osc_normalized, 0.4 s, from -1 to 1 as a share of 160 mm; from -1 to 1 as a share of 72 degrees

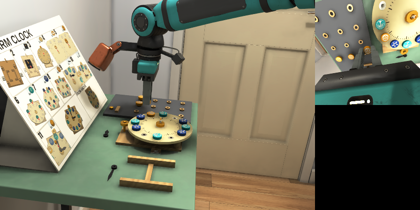R 642 -413 64, 0 0 -100, 9 100 0, 20. Camera 602 520 439, 1 -92 -39, -100 -3 6

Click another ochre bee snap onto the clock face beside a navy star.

[-0.333, 0.243, 0.000, 0.000, 0.000, 0.000, 1.00]
